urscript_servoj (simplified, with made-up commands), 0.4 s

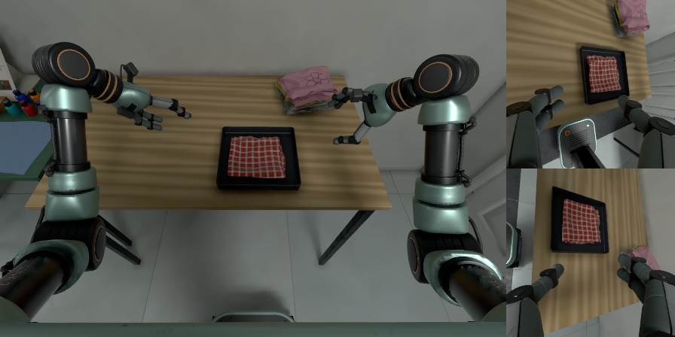R joints 30 19 109 49 -106 16, 573 -214 1054, 40 45 -80, 90 0 44, 78, tips 0 -48 146, 12 48 147, -12 47 147. L joints 34 17 104 48 -109 107, 583 209 1056, 33 -47 -82, -16 -88 44, 79, tips 0 49 146, 12 -47 147, -12 -47 147. Torso joints 726. Base. Head 0 54. Camera 126 -1 1478, 58 0 -81, 0 -100 0
right: servoj([0.5203, 0.3387, 1.9059, 0.8486, -1.8512, 0.2767])
right: rq_move(96)
right: set_thumb([0.000, -0.048, 0.146])
right: set_index([0.012, 0.048, 0.147])
right: set_middle([-0.012, 0.047, 0.147])
left: servoj([0.5914, 0.2999, 1.8080, 0.8434, -1.9106, 1.8606])
left: rq_move(95)
left: set_thumb([0.000, 0.049, 0.146])
left: set_index([0.012, -0.047, 0.147])
left: set_middle([-0.012, -0.047, 0.147])
set_torso([0.726])
set_base([0.000, 0.000, 0.0000])
set_head([-0.0014, 0.9482])

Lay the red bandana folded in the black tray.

right: servoj([0.5217, 0.3382, 1.9036, 0.8496, -1.8517, 0.2765])
right: rq_move(95)
right: set_thumb([0.000, -0.049, 0.146])
right: set_middle([-0.012, 0.048, 0.147])
left: servoj([0.5915, 0.3007, 1.8062, 0.8450, -1.9107, 1.8597])
left: rq_move(93)
left: set_index([0.012, -0.048, 0.147])
left: set_middle([-0.012, -0.048, 0.147])
set_head([-0.0014, 0.9470])
